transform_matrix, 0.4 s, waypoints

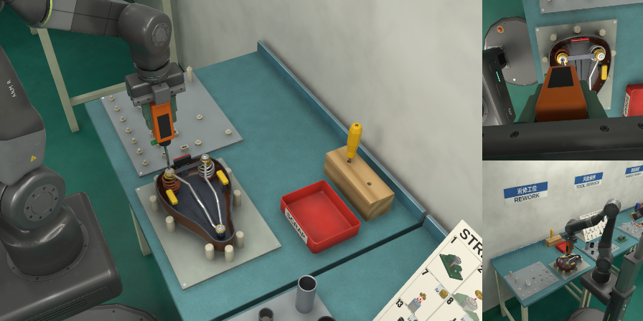R 364 95 271, 0 1 -100, 100 -1 0, 42. Base. Camera 145 -737 1002, 31 63 -72, 89 -45 -1
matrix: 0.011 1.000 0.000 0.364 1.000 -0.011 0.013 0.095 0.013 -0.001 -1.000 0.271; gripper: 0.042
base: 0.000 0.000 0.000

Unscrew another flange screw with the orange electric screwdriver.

matrix: 0.010 1.000 0.001 0.363 1.000 -0.010 0.016 0.095 0.016 0.001 -1.000 0.263; gripper: 0.032
